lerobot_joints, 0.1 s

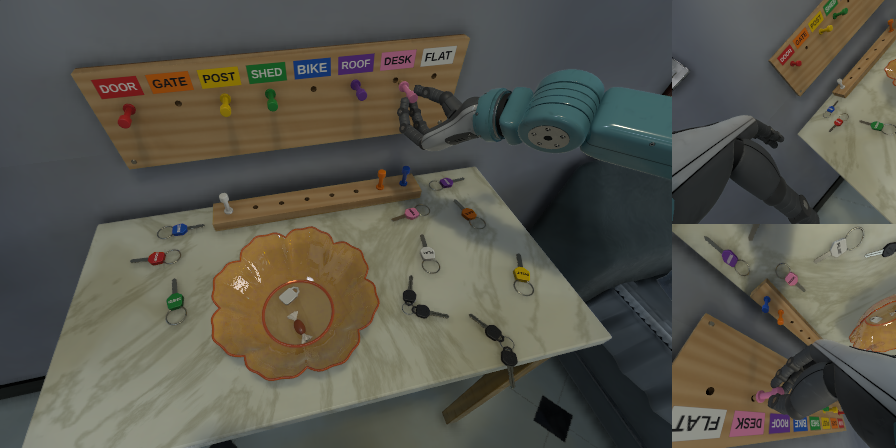R joints 88 68 -82 112 58 -26 -118, 637 -253 237, 97 22 12, 0 50 -87, 8, tips 15 33 125, 25 55 126, 6 57 126. L joints 82 92 -54 122 86 -70 23, 451 400 240, -1 0 -100, -99 15 1, 96, tips 15 12 123, 21 -106 124, 4 -106 125. Torso joints 233. Base. Head -13 49. Camera 175 -17 504, 64 -14 -75, -22 -98 0
{"right_j1.pos": 88.1, "right_j2.pos": 67.8, "right_j3.pos": -81.8, "right_j4.pos": 112.4, "right_j5.pos": 57.6, "right_j6.pos": -26.4, "right_j7.pos": -118.2, "right_grip.pos": 9, "right_thumb_x.pos": 15.2, "right_thumb_y.pos": 33.1, "right_thumb_z.pos": 124.6, "right_index_x.pos": 24.5, "right_index_y.pos": 55.4, "right_index_z.pos": 125.7, "right_middle_x.pos": 5.7, "right_middle_y.pos": 57.3, "right_middle_z.pos": 125.8, "left_j1.pos": 82.2, "left_j2.pos": 92.1, "left_j3.pos": -53.9, "left_j4.pos": 121.5, "left_j5.pos": 85.8, "left_j6.pos": -70.4, "left_j7.pos": 22.9, "left_grip.pos": 100, "left_thumb_x.pos": 15.1, "left_thumb_y.pos": 12.0, "left_thumb_z.pos": 123.1, "left_index_x.pos": 21.2, "left_index_y.pos": -105.7, "left_index_z.pos": 124.2, "left_middle_x.pos": 4.1, "left_middle_y.pos": -106.2, "left_middle_z.pos": 125.3, "t1.pos": 233.1, "forward.pos": 0.0, "left.pos": 0.0, "turn_left.pos": 0.0, "pan.pos": -12.6, "tilt.pos": 48.9}

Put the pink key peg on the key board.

{"right_j1.pos": 89.3, "right_j2.pos": 66.1, "right_j3.pos": -82.8, "right_j4.pos": 111.1, "right_j5.pos": 57.2, "right_j6.pos": -26.7, "right_j7.pos": -117.4, "right_grip.pos": 0, "right_thumb_x.pos": 15.2, "right_thumb_y.pos": 42.2, "right_thumb_z.pos": 122.3, "right_index_x.pos": 23.6, "right_index_y.pos": 51.7, "right_index_z.pos": 124.5, "right_middle_x.pos": 6.3, "right_middle_y.pos": 51.7, "right_middle_z.pos": 123.1, "left_j1.pos": 82.3, "left_j2.pos": 92.1, "left_j3.pos": -53.8, "left_j4.pos": 121.5, "left_j5.pos": 85.9, "left_j6.pos": -70.5, "left_j7.pos": 22.8, "left_grip.pos": 100, "left_thumb_x.pos": 15.1, "left_thumb_y.pos": 12.0, "left_thumb_z.pos": 123.1, "left_index_x.pos": 21.2, "left_index_y.pos": -105.7, "left_index_z.pos": 124.2, "left_middle_x.pos": 4.1, "left_middle_y.pos": -106.2, "left_middle_z.pos": 125.3, "t1.pos": 232.4, "forward.pos": 0.2, "left.pos": 0.0, "turn_left.pos": 0.0, "pan.pos": -12.5, "tilt.pos": 48.9}
